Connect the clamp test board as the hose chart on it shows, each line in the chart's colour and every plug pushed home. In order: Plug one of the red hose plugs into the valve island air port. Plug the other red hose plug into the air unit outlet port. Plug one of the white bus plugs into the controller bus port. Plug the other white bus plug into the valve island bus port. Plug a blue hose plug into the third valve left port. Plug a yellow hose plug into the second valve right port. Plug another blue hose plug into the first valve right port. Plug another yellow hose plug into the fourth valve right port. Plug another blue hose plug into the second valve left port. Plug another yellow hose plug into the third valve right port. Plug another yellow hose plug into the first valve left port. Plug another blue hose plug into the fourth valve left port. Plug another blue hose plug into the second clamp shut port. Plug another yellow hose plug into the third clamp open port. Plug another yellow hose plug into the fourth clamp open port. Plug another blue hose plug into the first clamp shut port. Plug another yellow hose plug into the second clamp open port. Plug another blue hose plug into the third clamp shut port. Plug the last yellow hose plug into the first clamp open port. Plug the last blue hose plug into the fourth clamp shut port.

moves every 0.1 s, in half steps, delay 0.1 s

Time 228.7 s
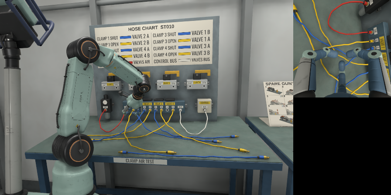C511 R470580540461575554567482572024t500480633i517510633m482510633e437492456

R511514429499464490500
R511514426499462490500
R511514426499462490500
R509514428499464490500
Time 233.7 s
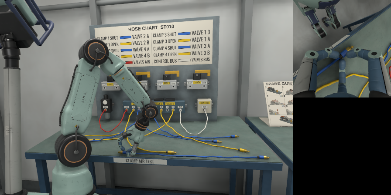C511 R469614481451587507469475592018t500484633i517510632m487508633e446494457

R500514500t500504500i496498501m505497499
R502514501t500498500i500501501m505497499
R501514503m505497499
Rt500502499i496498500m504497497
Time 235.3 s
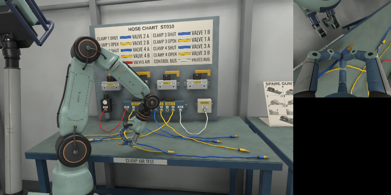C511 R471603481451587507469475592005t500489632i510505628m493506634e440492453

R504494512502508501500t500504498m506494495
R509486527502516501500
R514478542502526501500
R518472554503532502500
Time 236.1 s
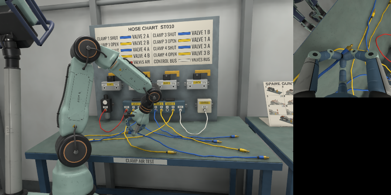C511 R477594498455585527504472596005t500489633i510506629m494506634e439492453

R525474558503536502500
R527478559503536502500
R527480559505536503500
R528482557506536501500
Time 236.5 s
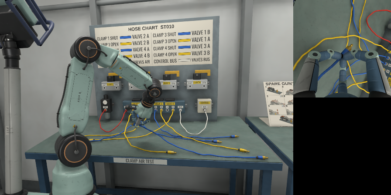C511 R483589512462584540530470591005t500489633i510506629m494506634e439492454

R530486558504536500500
R532488558503536502500
R534490559505536503500
R535492557505536503500
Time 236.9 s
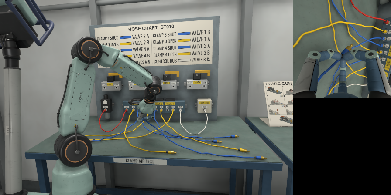C511 R490586525474582551553469579005t500489633i510506629m494506634e440492455

R533492556504536500500
R535494557504536500500
R536498556503536502500
R541500556503538502500
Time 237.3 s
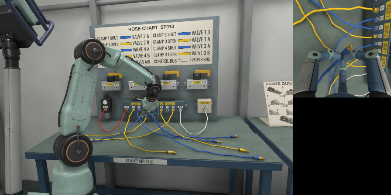C511 R499584538487580558573468561005t500489633i510506629m494506634e442494458

R541504556504538500500
R540508553504536500500
R543510553504536500500
R546512550504536500500
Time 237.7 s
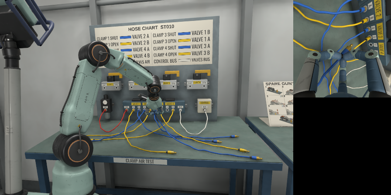C511 R508585550502579561587468538005t500489633i510506629m494506634e446496462

R548516551504534500500
R552518553502528501500
R557522557502518501500
R556522558
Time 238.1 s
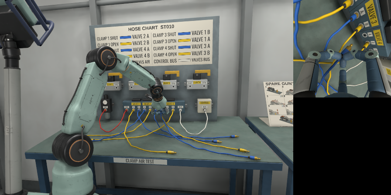C511 R520588561515578561594469516005t500489633i510506629m494506634e452501469

R541520551501502498500
R522514540
R509510534
R505508529
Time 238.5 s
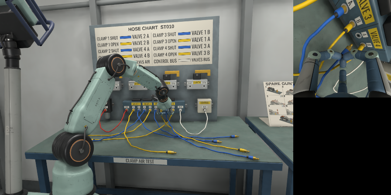C511 R528592571516578561594469514005t500489633i510506629m494506634e460508477

R504506524
R502504515
R500502507
R501502503
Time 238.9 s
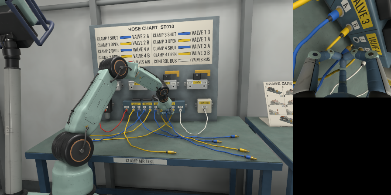C511 R529593576517578561594469514005t500489633i510506629m494506634e462511481

hold
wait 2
R501500503
R502500508
R501502513
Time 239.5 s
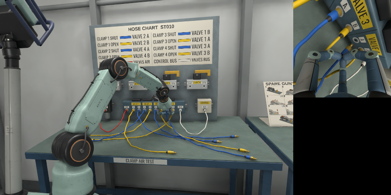C511 R529593576517578561594468514005t500489633i510506629m494506634e462512481

R501500513
R503500511
R503500511
R501500513
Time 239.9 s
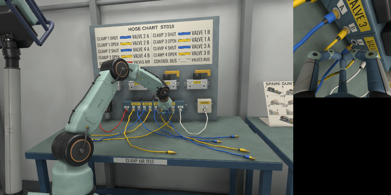C511 R529593579517578561594468514005t500489633i510506629m494506634e463513482

R500500512
R500500512
R501496513
R501494513
